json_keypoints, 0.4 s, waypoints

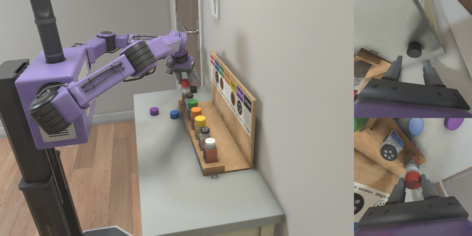R 518 202 141, 17 31 -93, -87 49 0, 40. L 579 397 60, 34 -39 -86, 75 66 0, 54. Base. Camera 340 -1089 660, 9 88 -47, 99 -13 -7
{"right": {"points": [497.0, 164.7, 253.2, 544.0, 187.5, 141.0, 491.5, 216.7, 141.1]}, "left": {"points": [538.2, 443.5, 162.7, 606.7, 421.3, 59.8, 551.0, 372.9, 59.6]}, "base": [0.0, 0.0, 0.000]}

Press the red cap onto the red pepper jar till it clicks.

{"right": {"points": [497.5, 163.7, 227.1, 526.8, 196.4, 115.0, 509.1, 206.1, 115.0]}, "left": {"points": [538.2, 443.0, 163.0, 606.7, 420.9, 60.2, 551.0, 372.5, 60.0]}}
